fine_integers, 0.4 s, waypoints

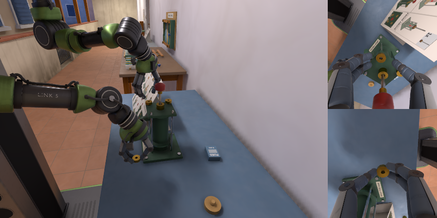R 375 -137 822, 1 0 -100, -99 11 -1, 18, tips 0 -19 144, 12 16 145, -12 17 146. L 443 56 982, 0 0 -100, 83 55 0, 44, tips 0 30 145, 12 -31 146, -12 -31 146. Base. Camera 378 -580 1259, 18 86 -49, 98 -20 1
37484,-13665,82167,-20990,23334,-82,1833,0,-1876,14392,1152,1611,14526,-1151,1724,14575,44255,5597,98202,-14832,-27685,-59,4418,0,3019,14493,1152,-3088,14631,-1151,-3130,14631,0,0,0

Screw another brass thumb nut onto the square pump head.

41233,-10116,94788,-17540,26106,34,274,0,921,13096,1151,-857,13312,-1151,-739,13469,39578,14451,92584,-14279,-27955,-42,3871,0,2972,14487,1151,-2881,14650,-1151,-2873,14676,16,-8,-4
